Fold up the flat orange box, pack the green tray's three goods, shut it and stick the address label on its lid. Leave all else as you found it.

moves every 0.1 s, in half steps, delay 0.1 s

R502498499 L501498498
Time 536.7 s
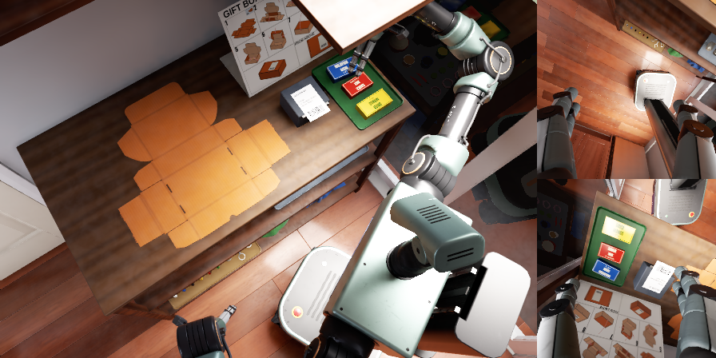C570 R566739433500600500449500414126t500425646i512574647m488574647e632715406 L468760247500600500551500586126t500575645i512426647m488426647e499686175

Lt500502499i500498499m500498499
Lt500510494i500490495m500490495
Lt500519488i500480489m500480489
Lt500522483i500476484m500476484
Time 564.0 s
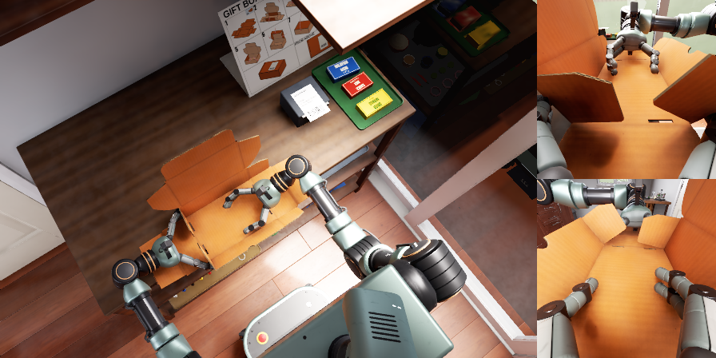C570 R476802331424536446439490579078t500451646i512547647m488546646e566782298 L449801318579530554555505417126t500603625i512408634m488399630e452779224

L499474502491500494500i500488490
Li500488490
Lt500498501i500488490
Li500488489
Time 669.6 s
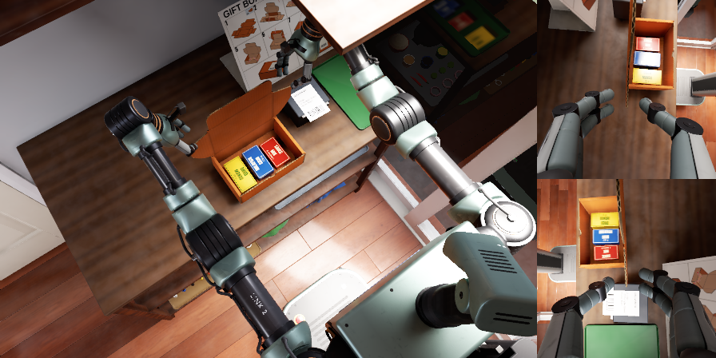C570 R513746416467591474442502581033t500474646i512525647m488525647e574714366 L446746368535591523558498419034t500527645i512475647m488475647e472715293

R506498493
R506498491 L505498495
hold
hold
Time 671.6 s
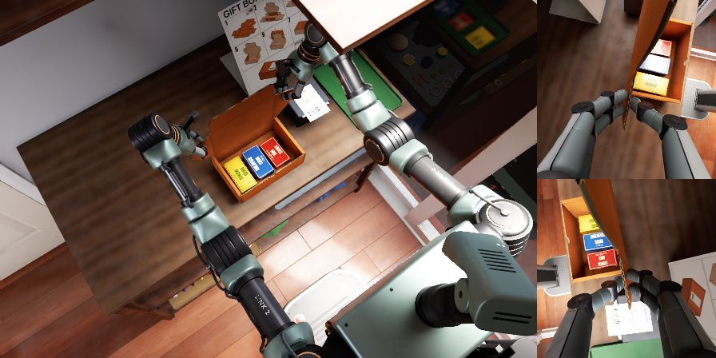C570 R510758409462591482461501592000t500491646i512506647m488510648e575738359 L453757368529590532575499434001t500511646i512494647m488492648e478739289

R510500480498536506500i500488494m500487493 L519500484503464497500t500491495i500507496m500510495
R508500479496536505500m500485493 L520502487504464495500t500487493i500510495m500516493
R506502477496538507500 L520500487505464495500t500486493i500510495m500516493
R504502476496536507500i500489495 L520500487505464495500
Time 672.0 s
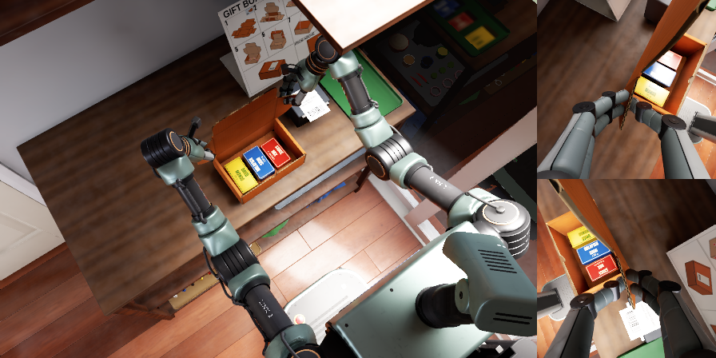C570 R512758406455589493487501599000t500493646i512506646m488511647e578749353 L455758365521589541590499457000t500509645i512496646m488491647e483749285

R502502476496536507500 L522502489506464493500i500509496
R502502476495536509500 L523502492508464492500
R501504475495536511500 L522504494508464492500
R497504481491534510500 L519502497508466488500
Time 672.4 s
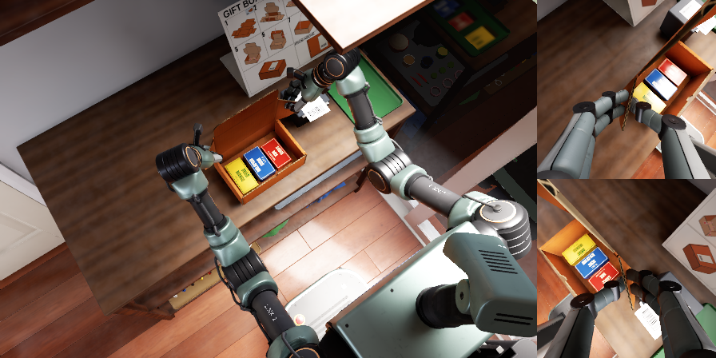C570 R513758402449586504515504599000t500494646i512507647m488511647e580757347 L459758363512586550598496483000t500509645i512496646m488492647e489757281

R494502484485532508500i500487494m500486494 L518502501505468483500
R493502488481530509500 L515500506504470478500
R491502489478528511500 L512500508504472476500
R491502489478528513500 L512500508506472477500
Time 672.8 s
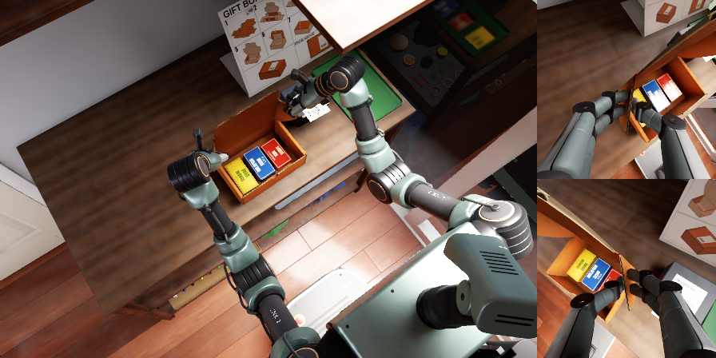C570 R512759399445583508537516591000t500494646i512507647m488510646e581760344 L461759363510583555598484506000t500509645i512495646m488493646e492760280

R491502489482528514500 L512500508506472477500m500512494
R494504486485526519500 L516504502512474478500
R495508482486522527500 L517506498522478481500
R499510479489516532500i500486494m500488496 L520508495528482481500
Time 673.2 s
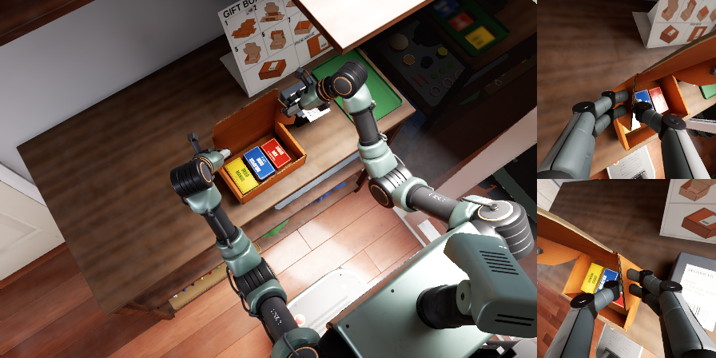C570 R511759397437577511552532579000t500493646i512507647m488509646e585766340 L464759363510577563592468524000t500510646i512495646m488494646e494766275

R502514478495514534500 L521510493529486483500m500511496
R505520474506508531500 L522516487532494496500
R510526472520502526500t500518491m500490496 L524522480532500511500
R512530470527498524500 L525528478532502519500
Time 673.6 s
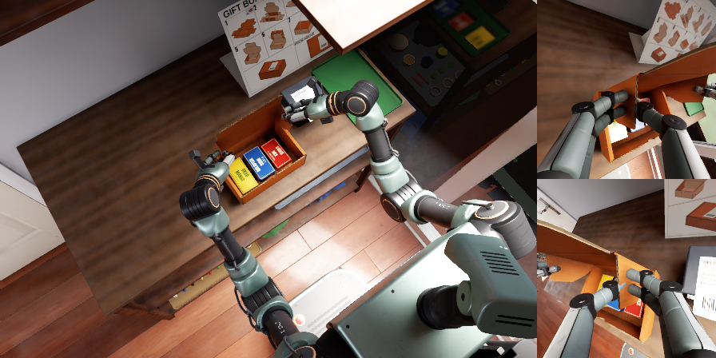C570 R513761393423561518551542575000t500491647i512508647m488509646e596776330 L467761360508561579587458524001t500512647i512494646m488493646e502776262

R512534470529496524500 L524532480534502520500
R512536472529496524500 L522534481534504520500
R511540474531496525500 L521538483534504520500t500482491m500510496
R508542477531496525500 L519538484533504522500
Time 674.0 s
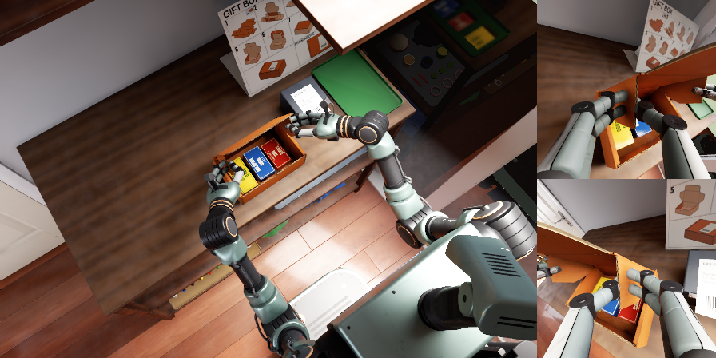C570 R517766388415542530545532583001t500491647i512508647m488510646e608783313 L471767355499542591593468516001t500512647i512494646m488493646e515783246

R508544479529496522500 L518540486532504521500
R505544481529496522500 L516542488532504521500
R505546483529496522500 L515544490532504521500
R504546486530496521500 L512544493529504522500
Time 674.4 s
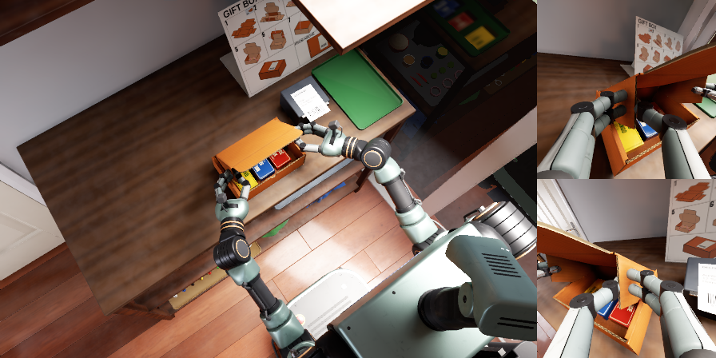C570 R519773384409520537541518589001t500491647i512508647m488510646e617785299 L474774351494520598598481510001t500512646i512493646m488493646e525785232

R501544488528496520500 L510542494527504522500
R500532494517496513500 L507530498519502514500
Rt500519490m500490497
R496508499
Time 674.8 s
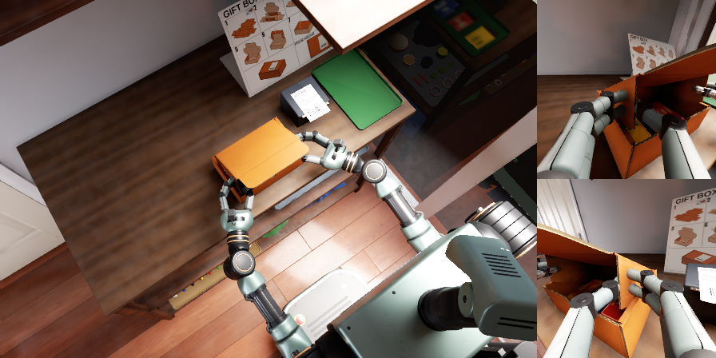C570 R521780382408503540540508591001t500491647i512508647m488510646e620785295 L475780350491503600599492509001t500511646i512493646m488493646e528785228

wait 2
Rt500512494i500491496m500494498 Lt500489495i500507497m500506498
R497506497t500502500i500498500m500499500 L503502503t500498500i500501500m500501500
R499504496t500499500i500501500m500501500 L506502502t500501500i500499500m500499500
Rt500497500i500502500m500502500 Lt500503500i500498500m500498500
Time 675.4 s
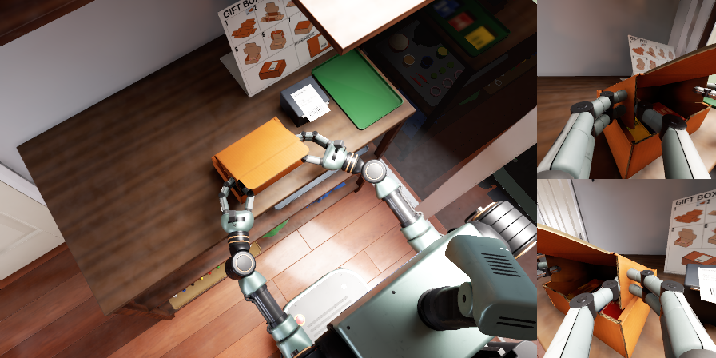C570 R520780382408503539539508592002t500490648i512509647m488510646e621785295 L475780350491503600599492509003t500512647i512493646m488492646e528785228

R501504496t500497499i500504500m500504500 L504502499t500504499i500497500m500497500
R504502493t500492499i500506500m500506500 L504502499t500506499i500493500m500494500
R518500474502498499500t500488499i500513499m500514500 L504500499t500508499i500487500m500487500
R530490458504496499500t500491499i500510499m500511500 L506500493i500486500m500487500
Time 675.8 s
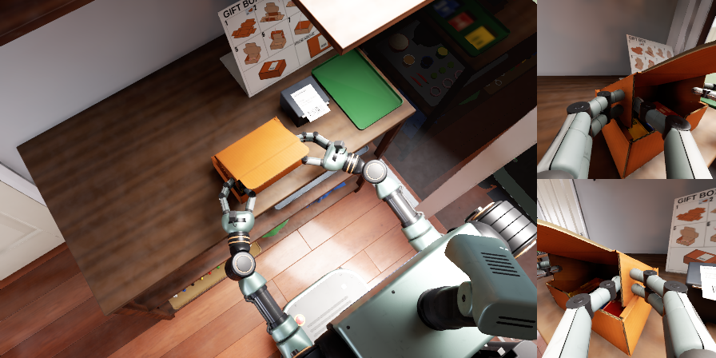C570 R521780381408503538538508592010t500486647i512513647m488515646e621785294 L476780349492503600599492508011t500516646i512489647m488488646e528785227

R530466465510490494500i500505500m500505500 L520496472i500493500
R517438484518484488500m500498500 L529492454498502501500i500499500m500498500
R509424498525480486500 L509488461495514505500m500502500
R503422505525478484500 L477484479490528508500
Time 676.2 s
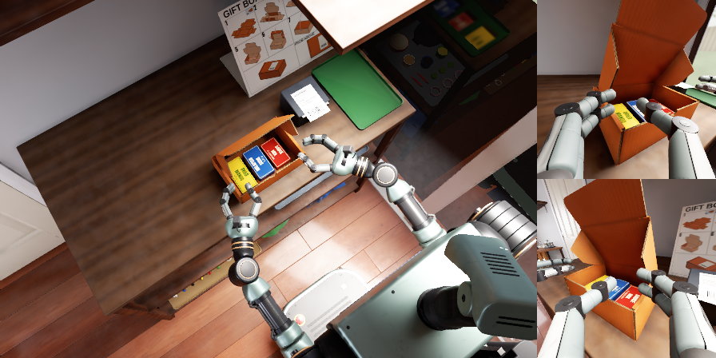C570 R526772374405506530530497595027t500477646i512522647m488523646e631784298 L480780343494504600600493506028t500522646i512478646m488476646e528784220

R500424508526476482500 L453484489487534509500
R498422508525478484500 L448484494487534509500
R502422507525478486500t500501500 L454484496487534509500
R505420505525478486500 L459486497487534509500
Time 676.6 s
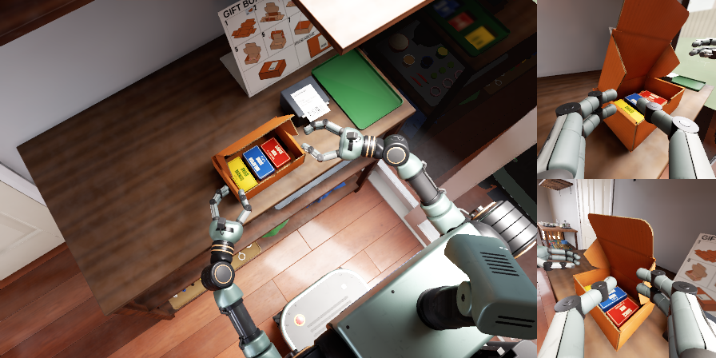C570 R526755376402513516512476596027t500477646i512521647m488521646e635780319 L471777341518514597598499482027t500522646i512479646m488479646e499781218

R505422505525478484500 L463494500487532509500
R500426506525478484500 L465500505487532511500
R495434505525478484500 L468508510487534511500
R491444502525478486500 L474516513485534508500
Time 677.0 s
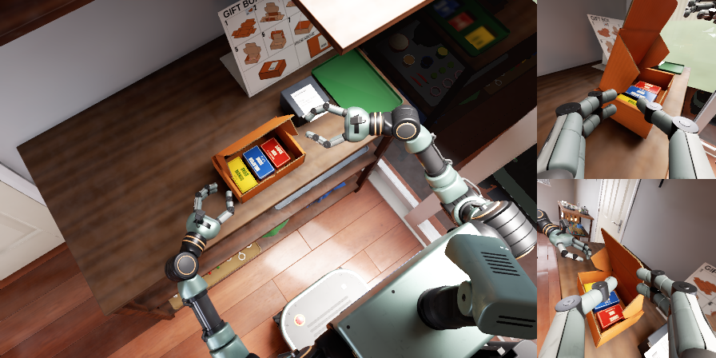C570 R526740377403523503493458591026t500478646i512521647m488521646e631773338 L464776342540525588591503458027t500522646i512479646m488479646e483776228

R485456500525478486500 L479522515485534508500
R480472497525478486500 L485528519487532509500
R472492495525478484500 L488534522487532511500
R465508492525478484500 L490538522487534511500
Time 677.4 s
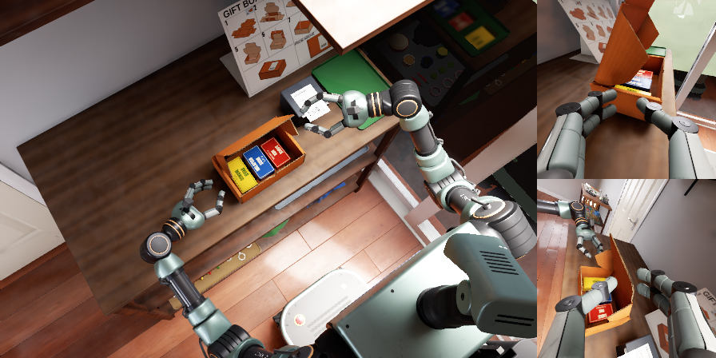C570 R523732377406534493473444579026t500478646i512521647m488521646e616770345 L460782345558536573577503437027t500522646i512479646m488479646e477771245

R459518489525478484500 L491538525485534510500
R459522489523480485500 L494536523487532509500
R475514491515486490500 L499520512492520506500
L502506501
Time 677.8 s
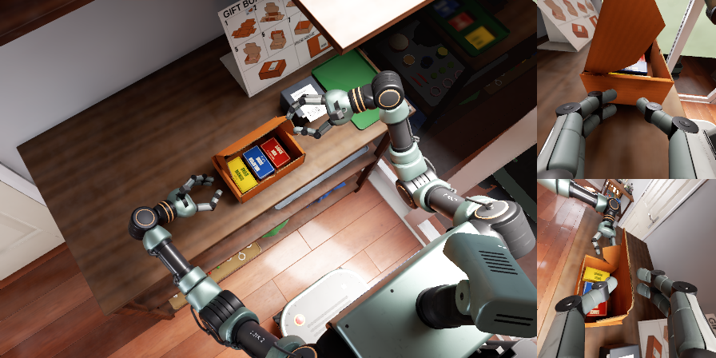C570 R514737375413546485456436563026t500478646i512521647m488521646e598769343 L458791350571546553560501420027t500522646i512479646m488479646e473760263

L503498497498500501500
L503496497
hold
R500500500
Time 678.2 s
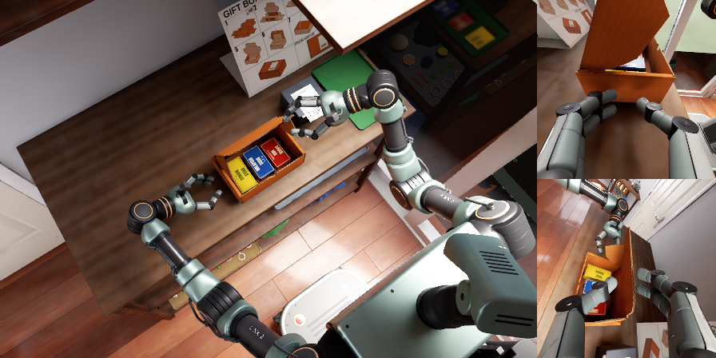C570 R514737375413547485454436562026t500478646i512521647m488521646e598769343 L458791350571547552559500419027t500522646i512479646m488479646e472760263

hold
R500498500 L500498500
R500498500 L499498502
R500498500
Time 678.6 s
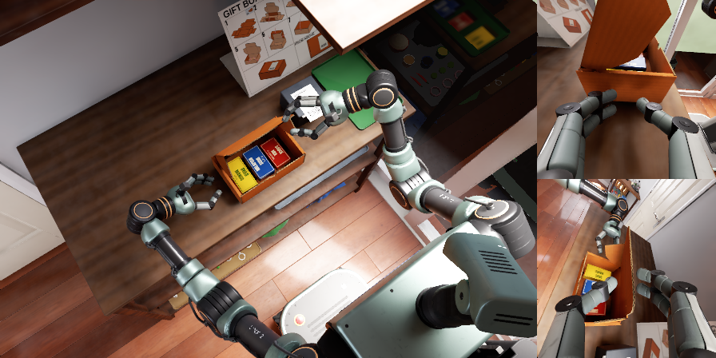C570 R514737375413547485455436562026t500478646i512521647m488521646e598769343 L458791350571547552559500419027t500522646i512479646m488479646e472760263

hold
hold
hold
R471510498499500498500t500506500i500495500m500496501 Lt500506500i500494500m500494500
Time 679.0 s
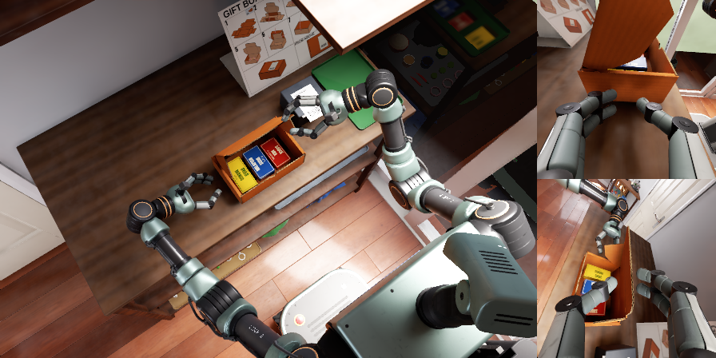C570 R513737376413547485455436562026t500478646i512521647m488521646e598769343 L458791351571547552559500419027t500522646i512479646m488479646e472759264

R442522499495500496500 Lt500514500i500485500m500486500
R438524493t500506500i500495500m500495500 Lt500522500i500478500m500478500
R451522491t500506500i500495500m500494500 Lt500525500i500474500m500474500
R473514493500500500500t500505500i500495500m500494500 Lt500527500i500473500m500473500
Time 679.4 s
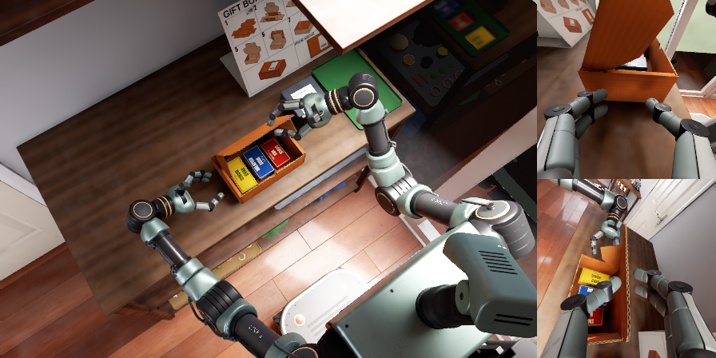C570 R501742375414548484453438563013t500486646i512516647m488516647e586768337 L457792351571547552559500419069t500544646i512458647m488458647e472759264

Rt500506500i500495500m500494500 Lt500527500i500475500m500473500
R504498499t500506500i500494500m500494500 Lt500527497i500477498m500477498
Rt500506500i500494500m500494500 L506500502t500525492i500473492m500474492
Rt500502500i500494500m500494500 L521510514t500524486i500471486m500472486
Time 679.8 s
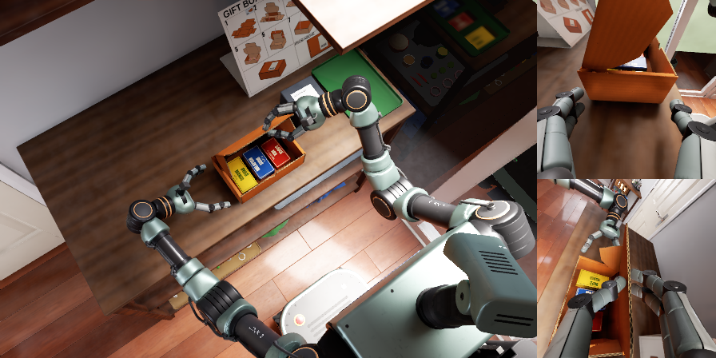C570 R501743375414548484453438563002t500491646i512511647m488510647e584768336 L458791351571547552559500419126t500574645i512430646m488430646e472759264

R502500499502500501500t500504498i500496498m500497498 L538520527t500523484i500472484m500472484
R506502493512500508500t500510495i500492496m500494497 L547520534t500518486i500481488m500481488
R509508490522500516500t500515492i500489494m500491495 L545514531t500510491
R512510487527500522500t500515492i500488494m500490495 L542510528t500504496
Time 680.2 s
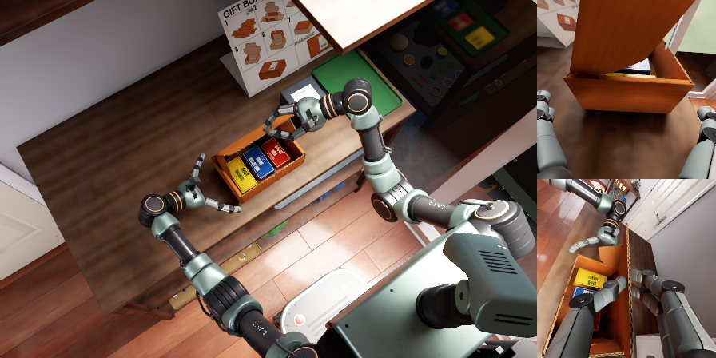C570 R501744374411545488457431558000t500493645i512510647m488507646e586771332 L466796357571547552559500419126t500601627i512398630m488399630e477761267

R512512487529500522500t500515492i500486494 L539510525
R511512491530500521500t500514493 L525506515
R508514492530500521500 L511500505
R508516492530500521500i500484493m500491496
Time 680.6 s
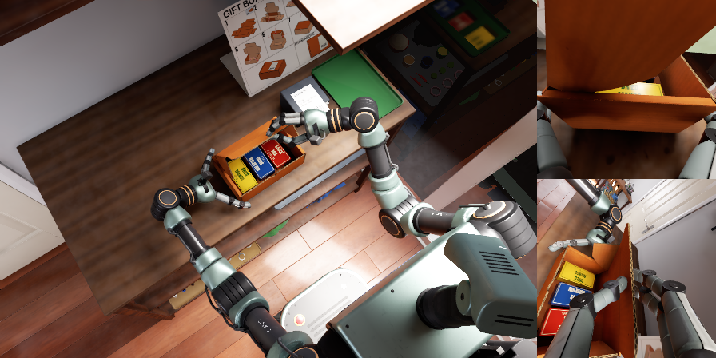C570 R503746372405532496470414541000t500494645i512512647m488506646e593778323 L471797361571547552559500419126t500602625i512398629m488398629e481762269

R506520493528500520500
R505524495528500520500
R505528495529500522500
R504528495529500522500 Li500502501
